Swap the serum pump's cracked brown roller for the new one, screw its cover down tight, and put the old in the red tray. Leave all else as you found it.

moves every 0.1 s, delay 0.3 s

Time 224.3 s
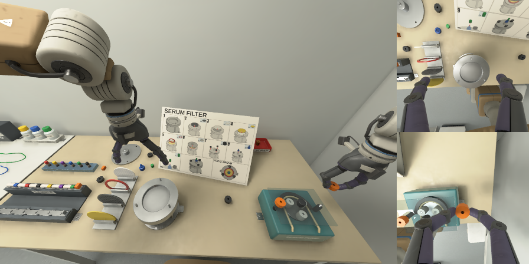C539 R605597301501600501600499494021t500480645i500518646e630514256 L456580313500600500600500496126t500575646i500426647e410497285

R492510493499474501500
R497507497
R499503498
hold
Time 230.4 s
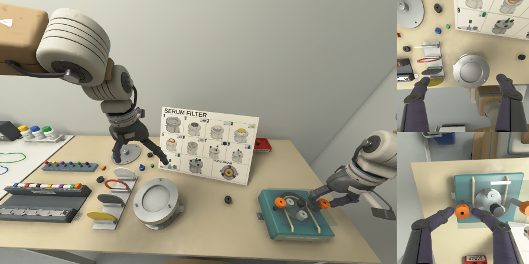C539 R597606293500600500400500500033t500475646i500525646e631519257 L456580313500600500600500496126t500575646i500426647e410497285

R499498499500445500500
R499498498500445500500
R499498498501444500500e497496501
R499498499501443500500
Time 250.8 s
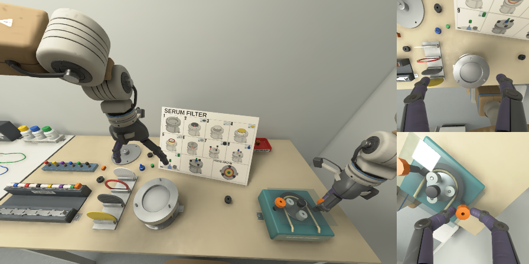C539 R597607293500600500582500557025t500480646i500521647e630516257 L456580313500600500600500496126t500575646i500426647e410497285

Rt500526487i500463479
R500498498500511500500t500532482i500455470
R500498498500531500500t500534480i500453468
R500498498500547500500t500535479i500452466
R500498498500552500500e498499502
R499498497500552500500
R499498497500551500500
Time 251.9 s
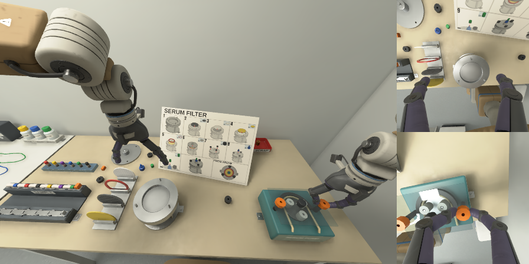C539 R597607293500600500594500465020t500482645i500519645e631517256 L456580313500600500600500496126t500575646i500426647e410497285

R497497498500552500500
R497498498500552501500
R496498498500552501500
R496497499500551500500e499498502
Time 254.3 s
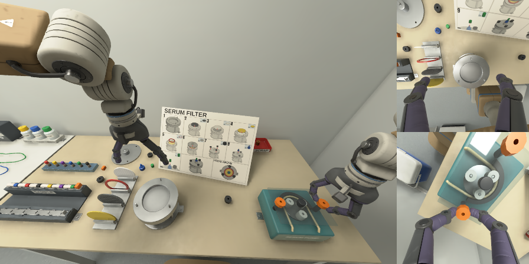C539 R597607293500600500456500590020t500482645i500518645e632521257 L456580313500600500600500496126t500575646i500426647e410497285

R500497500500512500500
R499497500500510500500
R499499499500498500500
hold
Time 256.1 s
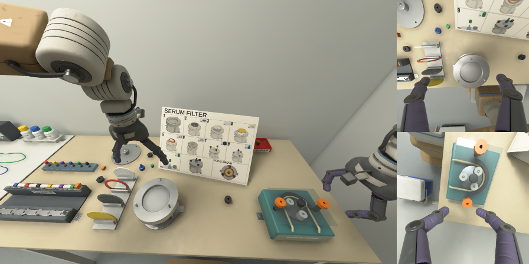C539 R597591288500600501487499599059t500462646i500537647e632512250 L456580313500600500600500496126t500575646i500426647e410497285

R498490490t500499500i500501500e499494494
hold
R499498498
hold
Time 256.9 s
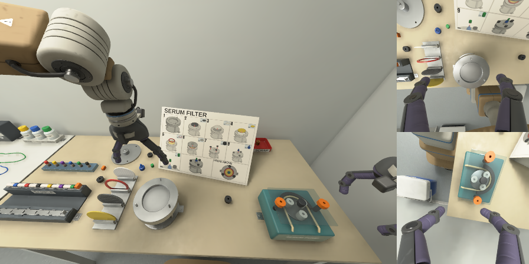C539 R596582280500600500488500599069t500456646i500542647e632507242 L456580313500600500600500496126t500575646i500426647e410497285

hold
hold
hold
hold
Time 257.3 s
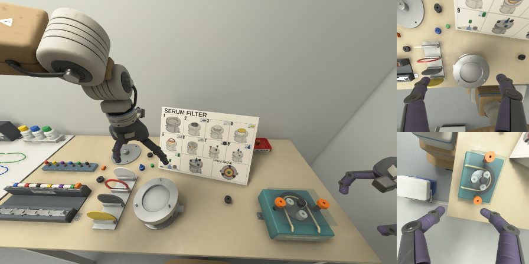C539 R596582280500600500488500599069t500456646i500542647e632507242 L456580313500600500600500496126t500575646i500426647e410497285

hold
hold
hold
hold
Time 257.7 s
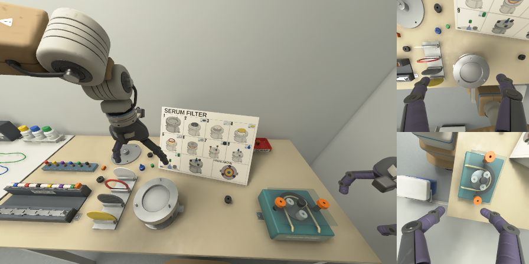C539 R596582280500600500488500599069t500456646i500542647e632507242 L456580313500600500600500496126t500575646i500426647e410497285

done
